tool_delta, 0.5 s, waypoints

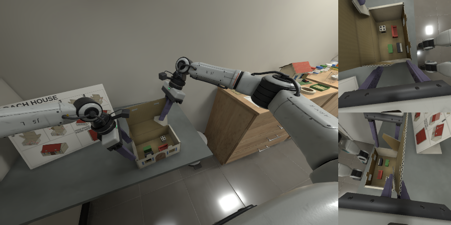R -42 378 422, -41 89 -20, -41 1 91, 14. L -176 453 289, 24 96 11, 42 0 -91, 85. Base. Camera 543, 0 64 77, 100 0 0

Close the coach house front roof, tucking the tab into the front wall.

R502498503497501502515 L500501509499500502501 B500500500
